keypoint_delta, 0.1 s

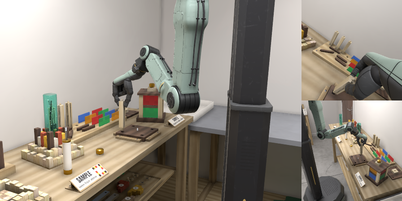R -126 329 1441, -3 100 2, -87 -3 49, 6, tips 20 38 148, 22 74 150, 8 54 76, -14 52 67. Base. Camera 467, 0 21 98, 100 -1 0

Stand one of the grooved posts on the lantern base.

R499501499497500503509501498t501511497i501490496m500500500r500500500 B500500500
